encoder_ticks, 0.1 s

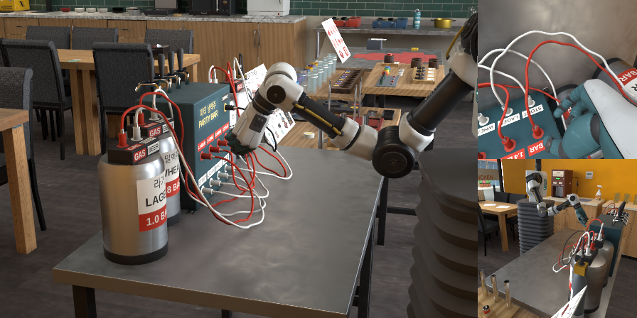R joints 27 19 99 8 -90 -113, 560 -419 206, 59 -67 -44, 11 61 -79, 17, tips 15 24 124, 15 69 125, 7 44 74, -10 40 66, -21 39 60. Torso joints 360. Base. Camera 387 1082 630, 10 -95 -30, -99 -11 0
2352,2260,3171,2144,1019,767,17,15,24,124,15,69,125,7,44,74,-10,40,66,-21,39,60,360,0,0,2048

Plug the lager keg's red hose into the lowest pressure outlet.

2285,2310,3332,2183,918,820,58,15,-7,124,15,99,125,7,44,74,-10,41,66,-21,40,59,360,0,0,2048
